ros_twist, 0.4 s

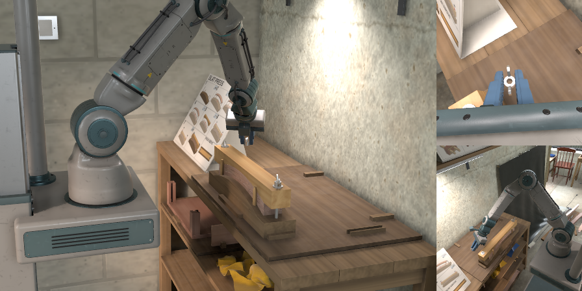R 541 322 145, 28 56 -78, 89 -45 0, 16. Base. Camera -91 -1303 596, 30 92 -26, 95 -31 1

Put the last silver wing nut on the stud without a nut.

twist: {linear: {x: -0.112, y: -0.017, z: 0.054}, angular: {x: 0.24, y: -0.07, z: 0.55}}
gripper: {position: 0.000}
cmd_vel: {linear: {x: 0.000, y: 0.000}, angular: {z: 0.000}}
